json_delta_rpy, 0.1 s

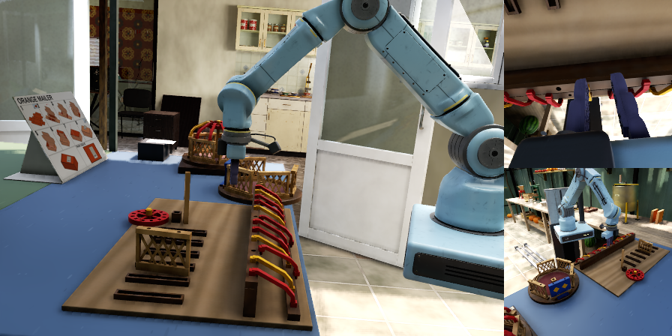R 589 148 142, 0 -1 -100, 45 -89 1, 23. Base. Camera 188 1093 393, 35 -91 -21, -93 -37 7

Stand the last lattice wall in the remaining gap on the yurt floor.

{"arm": {"position": {"x": 0.8, "y": 28.1, "z": -0.2}, "rotation": {"roll": 0.0, "pitch": 0.0, "yaw": -1.5}, "grip": 0.34}}
